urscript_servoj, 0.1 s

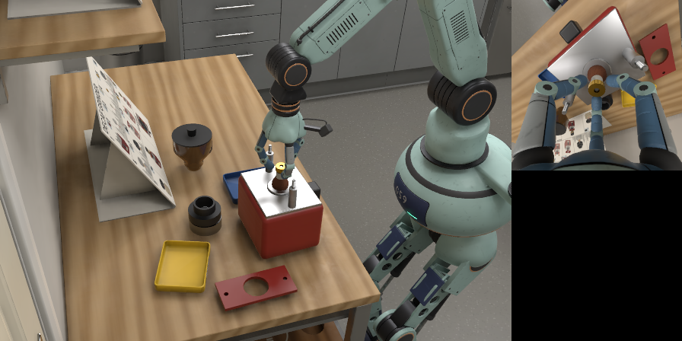R joints 1 12 109 -1 51 -24, 426 -13 203, 0 -1 -100, 92 39 -1, 34, tips 0 -25 147, 22 13 147, -21 12 147. Torso joints 262. Base. Camera 895 928 1002, -31 -73 -61, -92 38 2
servoj([0.0241, 0.2018, 1.9080, -0.0105, 0.8838, -0.4138])
rq_move(194)
set_thumb([0.000, -0.025, 0.147])
set_index([0.022, 0.013, 0.147])
set_middle([-0.021, 0.012, 0.147])
set_torso([0.262])
set_base([0.000, 0.000, 0.0000])

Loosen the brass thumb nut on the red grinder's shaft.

servoj([0.0259, 0.1975, 1.9144, -0.0048, 0.8751, 0.1043])
set_thumb([0.000, -0.026, 0.147])
set_middle([-0.021, 0.012, 0.146])
set_base([0.000, 0.000, 0.0001])
